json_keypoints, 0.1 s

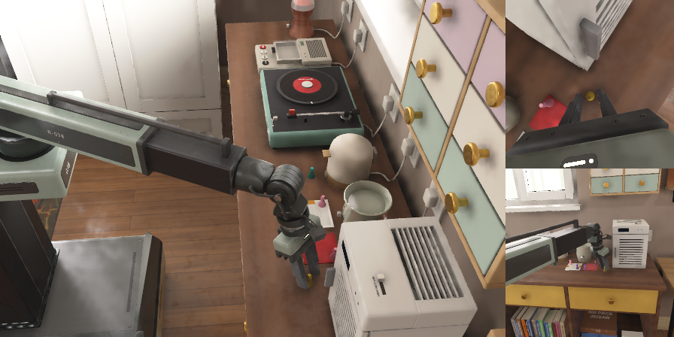R 727 -375 28, 22 -22 -95, -70 -71 0, 34. Camera 559 -1020 996, 5 72 -69, 100 -7 -1
{"arm": {"points": [701.4, -348.6, 142.1, 746.4, -355.5, 27.8, 708.2, -394.0, 28.0]}}

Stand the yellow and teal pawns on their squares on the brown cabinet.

{"arm": {"points": [701.4, -348.3, 141.9, 734.5, -367.4, 27.7, 720.3, -381.8, 27.8]}}
